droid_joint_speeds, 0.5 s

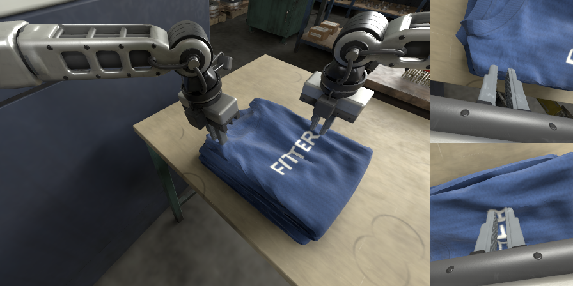R joints 106 49 -113 105 -92 79 99, 462 -245 922, 12 -13 -98, -69 -73 1, 13. L joints 91 22 -95 99 -91 72 35, 432 -9 921, 8 -22 -97, -68 -72 11, 13. Torso joints 385. Base. Head 0 49. Camera 118 0 1255, 66 0 -75, 0 -100 0

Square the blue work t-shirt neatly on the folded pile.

[-0.13, -0.07, -0.03, -0.14, -0.08, -0.11, -0.04, 0.88, -0.06, 0.02, -0.11, -0.01, -0.08, -0.10, -0.03, 0.88, -0.002, 0.000, 0.000, 0.000, 0.00, 0.00]
